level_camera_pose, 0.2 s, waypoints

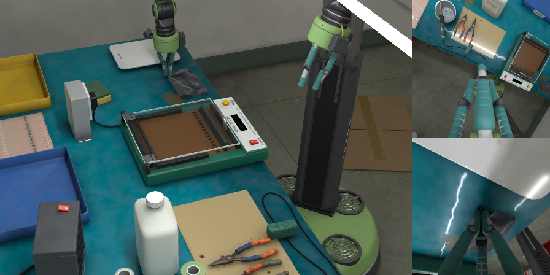R -104 1208 1961, 5 100 -4, 22 3 98, 4. L 249 832 1320, -32 93 -19, -92 -25 29, 30. Camera 1974, 1 60 80, 100 -2 0
R474802740505600496522503598004 L562708580468593481408475529030

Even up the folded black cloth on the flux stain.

R470802738500600493508507599000
